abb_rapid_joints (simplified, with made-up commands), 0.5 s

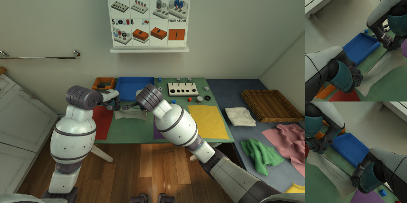R joints 41 13 -44 126 4 -102 37, 550 58 151, 1 0 -100, 98 21 1, 0, tips 20 49 152, 31 58 153, 6 59 154. L joints 23 21 -3 134 23 -96 7, 549 216 151, 1 0 -100, -97 23 -1, 0, tips 21 -47 151, 34 -54 152, 5 -59 154. Torso joints 509. Base. Head 0 52. Camera 170 0 693, 61 0 -79, 0 -100 0
T_ROB_R: MoveAbsJ [41.4,12.9,-43.9,126.2,4.0,-101.7,36.7], v10, fine, tool0;
T_ROB_R: g_MoveTo 0.0;
T_ROB_R: Set_thumb [19.7,48.7,152.0];
T_ROB_R: Set_index [30.8,57.6,153.3];
T_ROB_R: Set_middle [5.9,58.5,153.8];
T_ROB_L: MoveAbsJ [22.8,20.7,-3.0,133.6,23.5,-95.6,6.9], v10, fine, tool0;
T_ROB_L: g_MoveTo 0.0;
T_ROB_L: Set_thumb [21.4,-47.1,151.3];
T_ROB_L: Set_index [34.4,-54.1,152.1];
T_ROB_L: Set_middle [5.4,-59.3,153.8];
Set_torso [509.5];
Set_base [0.0,0.0,0.0];
Set_head [-0.1,52.1];

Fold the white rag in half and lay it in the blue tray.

T_ROB_R: MoveAbsJ [41.8,12.6,-43.7,126.3,4.2,-102.3,36.5], v10, fine, tool0;
T_ROB_R: Set_thumb [24.1,71.1,142.9];
T_ROB_R: Set_index [29.0,42.8,146.0];
T_ROB_R: Set_middle [6.8,51.6,149.9];
T_ROB_L: MoveAbsJ [23.6,20.8,-3.0,133.7,23.8,-96.4,7.1], v20, fine, tool0;
T_ROB_L: Set_thumb [24.4,-65.6,144.1];
T_ROB_L: Set_index [29.0,-45.0,148.0];
T_ROB_L: Set_middle [6.5,-51.8,149.7];
Set_base [-0.1,0.0,0.0];
